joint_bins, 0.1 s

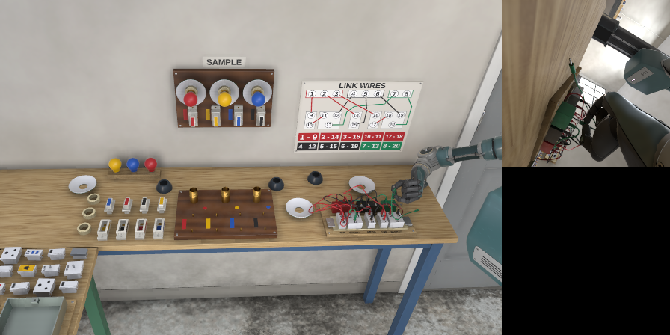R joints 67 50 -104 73 -9 80 -25, 474 -102 926, 29 94 -19, -95 30 4, 0, tips 17 38 107, 19 53 109, 7 46 62, -10 44 55, -23 43 50. Torso joints 753. Base. Camera -211 902 1916, 66 -42 -63, -51 -86 3

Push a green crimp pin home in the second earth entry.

128 128 128 128 128 128 128 0 128 128 128 128 128 128 128 128 128 128 128 128 128 128 128 128 128 128 128
